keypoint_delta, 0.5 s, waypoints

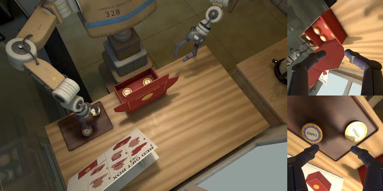R -271 935 215, 9 99 -7, 36 3 93, 68, tips 0 -43 146, 0 42 147. L 177 805 502, -52 74 -43, 85 51 -14, 39, tips 0 28 146, 0 -27 146. Base. Camera 1808, -1 94 35, 100 1 0

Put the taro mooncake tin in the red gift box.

R451522456519493484524497492t500500500i500501500 L500500500496498500503503499t500500500i500500500 B500500500
